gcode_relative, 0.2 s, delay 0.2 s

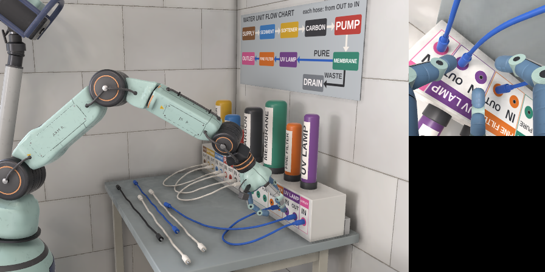R 640 -301 84, 56 -13 -82, -4 98 -18, 48, tips 0 -35 146, 28 16 146, -24 16 145. Base. Camera 4 -1270 523, 39 90 -20, 92 -39 0

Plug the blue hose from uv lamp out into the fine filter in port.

G91 G1 X-20.6 Y21.6 Z8.7 A0.7 B5.5 C-7.6 S50.3
